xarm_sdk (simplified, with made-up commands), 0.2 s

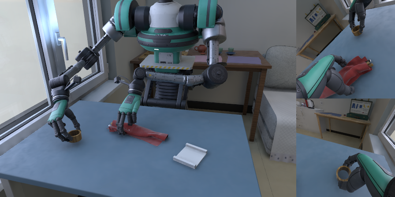R 586 -234 40, 1 48 -88, 100 0 1, 45, tips 15 15 125, 24 75 126, 6 75 125, -10 43 56, -22 42 51. L 450 -68 19, 0 1 -100, -99 14 1, 73, tips 15 -3 125, 24 -91 126, 7 -91 125, -10 -40 66, -21 -39 60. Base. Camera 1180 264 478, -88 -29 -39, -30 95 -3
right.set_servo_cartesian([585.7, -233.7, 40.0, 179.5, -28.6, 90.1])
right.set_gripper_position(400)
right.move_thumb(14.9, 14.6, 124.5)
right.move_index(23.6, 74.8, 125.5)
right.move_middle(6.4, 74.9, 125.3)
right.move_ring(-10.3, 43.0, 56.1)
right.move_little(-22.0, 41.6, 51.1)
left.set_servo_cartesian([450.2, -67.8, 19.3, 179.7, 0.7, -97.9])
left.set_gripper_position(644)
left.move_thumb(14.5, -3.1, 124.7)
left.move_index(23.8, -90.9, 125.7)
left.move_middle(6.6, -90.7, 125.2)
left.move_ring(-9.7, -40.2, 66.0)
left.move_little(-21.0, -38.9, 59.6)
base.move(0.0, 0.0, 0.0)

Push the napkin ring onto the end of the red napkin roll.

right.set_servo_cartesian([585.9, -233.8, 26.6, 179.6, -28.8, 89.9])
right.set_gripper_position(268)
right.move_thumb(16.9, 33.6, 121.5)
right.move_index(22.4, 64.9, 123.7)
right.move_middle(5.4, 66.9, 123.3)
right.move_ring(-10.6, 42.6, 55.7)
right.move_little(-21.3, 40.8, 51.7)
left.set_servo_cartesian([450.4, -67.9, 19.9, 179.8, 0.6, -97.9])
left.set_gripper_position(645)
left.move_thumb(14.6, -3.0, 124.7)
left.move_index(23.7, -91.1, 125.6)
left.move_middle(6.6, -90.9, 125.2)
left.move_ring(-9.8, -40.4, 65.0)
left.move_little(-20.7, -38.9, 59.8)
base.move(0.1, -0.1, 0.0)
